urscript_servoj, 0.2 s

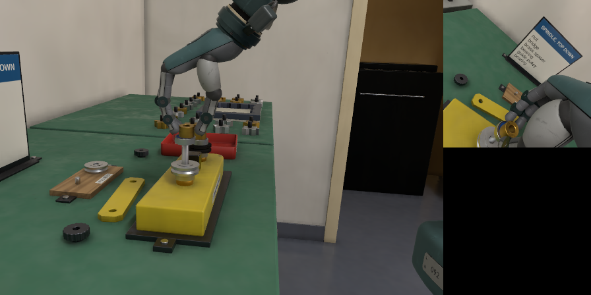R joints 25 -8 123 26 0, 471 -177 135, 3 -1 -100, 90 -43 3, 20, tips 15 27 124, 24 62 126, 7 63 125. Torso joints 490. Camera 521 344 245, -19 -95 -26, -98 18 4
servoj([0.4403, -0.1410, 2.1457, 0.4581, -0.0006])
rq_move(202)
set_thumb([0.015, 0.027, 0.124])
set_index([0.024, 0.062, 0.126])
set_middle([0.007, 0.063, 0.125])
set_torso([0.490])

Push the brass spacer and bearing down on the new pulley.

servoj([0.4401, -0.1418, 2.1463, 0.4582, -0.0005])
rq_move(220)
set_thumb([0.015, 0.031, 0.125])
set_index([0.024, 0.058, 0.126])
set_middle([0.007, 0.059, 0.125])
